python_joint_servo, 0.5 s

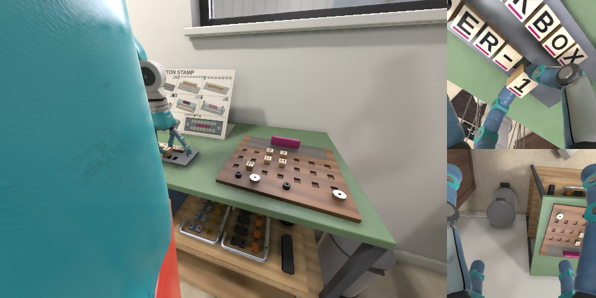R joints 99 38 -52 83 102 -115 -19, 450 -108 410, -1 0 -100, 0 100 0, 126, tips 0 -73 123, 72 0 123, 0 72 123, -72 0 123. L joints 52 118 -106 127 -102 35 64, 173 536 49, 0 0 -100, 75 66 0, 18, tips 0 15 123, 96 0 108, 0 -16 123, -83 0 118. Torso joints 472. Base. Head 60 30. Camera 122 78 291, 43 75 -50, 87 -50 0
right.servo_j([1.728, 0.664, -0.907, 1.450, 1.776, -2.013, -0.332])
right.gripper.move(0.126)
right.move_thumb(0.000, -0.073, 0.123)
right.move_index(0.072, 0.000, 0.123)
right.move_middle(0.000, 0.072, 0.123)
right.move_ring(-0.072, 0.000, 0.123)
left.servo_j([0.915, 2.058, -1.858, 2.225, -1.777, 0.614, 1.121])
left.gripper.move(0.018)
left.move_thumb(0.000, 0.015, 0.123)
left.move_index(0.096, 0.000, 0.108)
left.move_middle(0.000, -0.016, 0.123)
left.move_ring(-0.083, 0.000, 0.118)
torso.move(0.472)
base.move(0.000, 0.000, 0.000)
head.move(1.046, 0.524)

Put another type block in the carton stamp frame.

left.servo_j([0.899, 2.050, -1.876, 2.248, -1.941, 0.575, 1.264])
left.gripper.move(0.003)
left.move_thumb(0.000, -0.001, 0.113)
left.move_middle(0.000, 0.009, 0.107)
left.move_ring(-0.082, 0.000, 0.118)
